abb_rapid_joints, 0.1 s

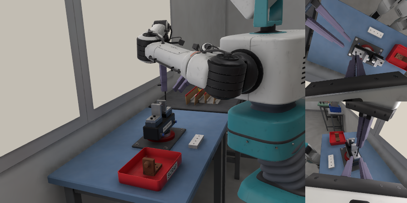R joints 67 44 -56 82 -63 74 -59, 531 -99 1050, 0 82 -58, 100 -1 0, 24. L joints 100 -2 -85 51 -84 100 -68, 541 -19 1067, -1 0 -100, -84 54 1, 4. Torso joints 392. Base. Camera -344 812 1355, 73 -63 -27, -66 -75 -6
T_ROB_R: MoveAbsJ [66.9,44.0,-56.5,82.4,-62.7,74.1,-59.2], vmax, fine, tool0;
T_ROB_R: g_MoveTo 23.7;
T_ROB_L: MoveAbsJ [100.2,-2.3,-85.2,50.9,-84.4,100.0,-68.3], vmax, fine, tool0;
T_ROB_L: g_MoveTo 4.2;
Set_torso [392.0];
Set_base [0.0,0.0,0.0];

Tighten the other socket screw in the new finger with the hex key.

T_ROB_L: MoveAbsJ [100.5,-1.7,-85.7,52.3,-83.6,99.6,-38.3], vmax, fine, tool0;
T_ROB_L: g_MoveTo 0.4;
